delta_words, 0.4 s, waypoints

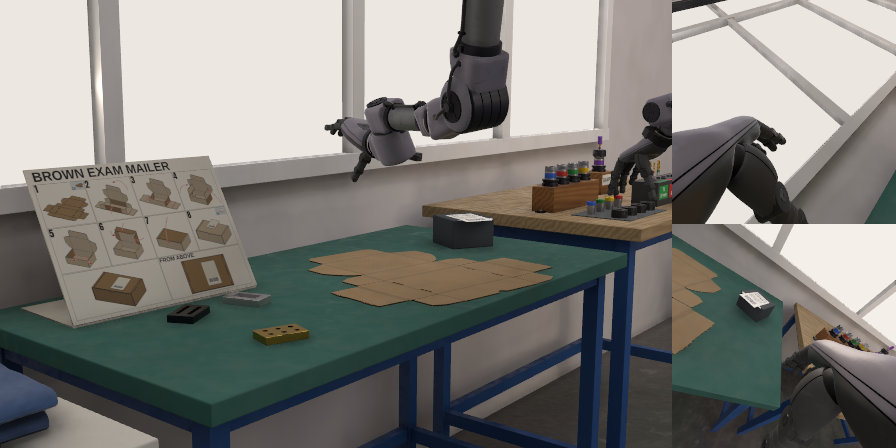R 689 258 2025, 0 100 0, -49 0 87, 96, tips 15 -12 123, 26 105 124, 5 106 125, -16 106 122, -40 102 103. L 32 161 1965, -41 60 69, 17 79 -58, 96, tips 15 12 123, 26 -105 124, 5 -106 125, -16 -106 122, -40 -102 103. Base. Camera 1221, 0 16 99, 100 0 0

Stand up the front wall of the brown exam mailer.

R right 0 tipaway 0 L right 64 up 16 near 66 tipnear 4 cw 27 tipleft 23t500500500i500500500m500500500l500500500 B500500500
